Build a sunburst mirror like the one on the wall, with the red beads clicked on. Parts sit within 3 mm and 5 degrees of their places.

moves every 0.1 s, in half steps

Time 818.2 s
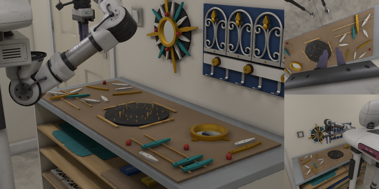C517 R440578665501600499453501588025e480551592

R437538584502496501500e495518605
R438544580501496503500
R442552577502496501500e485522592
R445560574502496501500e488540595
R450570570502496501500e486540586
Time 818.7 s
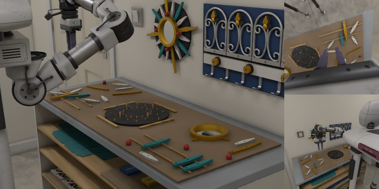C517 R425590686500600500450500587025e478557618

R454576565502496501500
R458582556502496501500
R463590549
R471598542500498500500
R476600533
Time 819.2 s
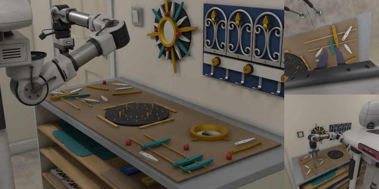C517 R414613701500600499448501585025e473566635

R482602525
R488596517
R493576510502498501500
R497550503
R500524500
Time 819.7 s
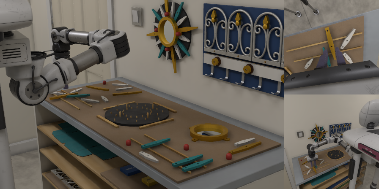C517 R411635705500600500447500585025e473576640

R500506500
hold
hold
hold
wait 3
R500518500
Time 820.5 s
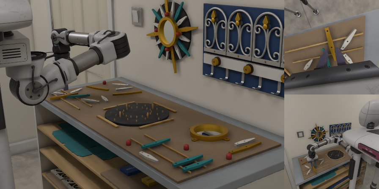C517 R411636705500600500447500585025e474576640

R498536499
R498542499
R497532501
R500518500
R500506500
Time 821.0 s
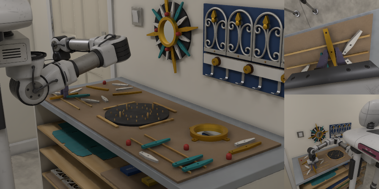C517 R411643705500600500447500585025e474580641

hold
R500500500500500500475
hold
hold
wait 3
R500498500
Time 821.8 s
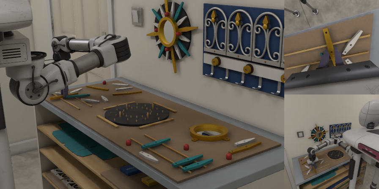C517 R411643705500600500447500585018e474580641

R501484498
R507470494500502500500
R530458476500510500500
R554454456500520500500
R574458441500526500500
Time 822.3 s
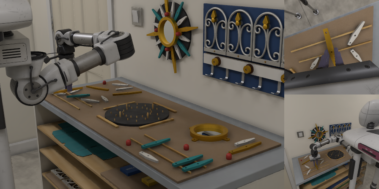C517 R419634699500600501455499589018e478576634

R583468432498530499500
R586478429498534499500
R588482430500534500500
R588486430500534500500
R588490430498534499500
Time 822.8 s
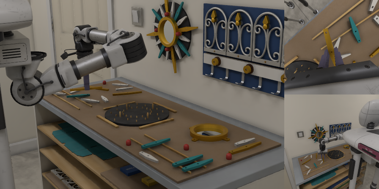C517 R441629680500600501484499599018e488572606

R588492430498534499500
R588494430500534500500
R587496427499534502500
R586496429497536501500
R588498430498536499500
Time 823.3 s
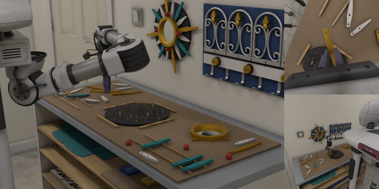C517 R464628660499600500516500599018e490573577

R588500430499534497500
R589502428500534500500
R588502430500534500500
R588504430498534499500
R588506430498534499500
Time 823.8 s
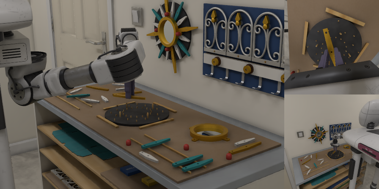C517 R487628641500600500545500589018e485575553

R588508430500534500500
R588512430500534500500
R585516431498532499500
R579520436499530497500
R559520452501522498500
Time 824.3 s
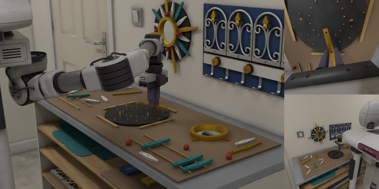C517 R509632623500600500569500572018e478579540

R537520471500512500500
R516512488
hold
R500500500
hold
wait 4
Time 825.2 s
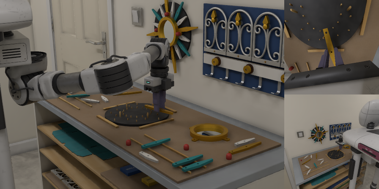C517 R512634621500600500571500570018e478580538

R498514499
R496528500499502497500
R497536501
R497534501
R500526500
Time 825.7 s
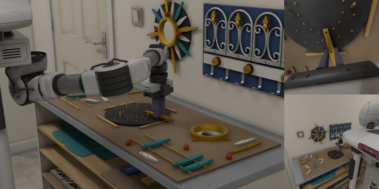C517 R511641621501600499572500570018e478583538

R500518500
R500510500
hold
hold
R500504500500500500510
R500504500500500500508
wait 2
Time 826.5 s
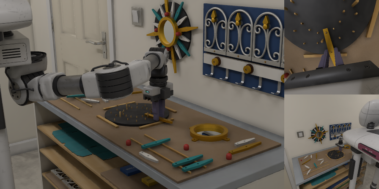C517 R511643621501600500572500569019e478584537

hold
hold
R500492500
R500476500
R499460488
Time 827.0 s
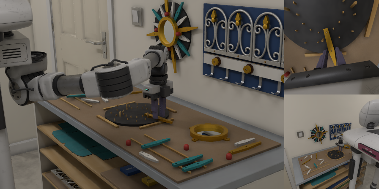C517 R511640621501600500572500570026e478583537

R496450465
R493452438500502500504
R490462410500504500500
R488474394500506500500
R486482389500506500500
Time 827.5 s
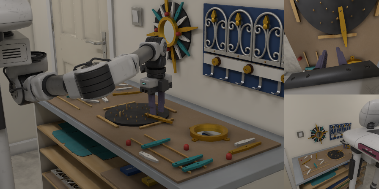C517 R509630600501600500574499567030e466579524

R486490389499506502500
R487494387499506502500
R487498387500506500500
R487502387500506500500
R487506387
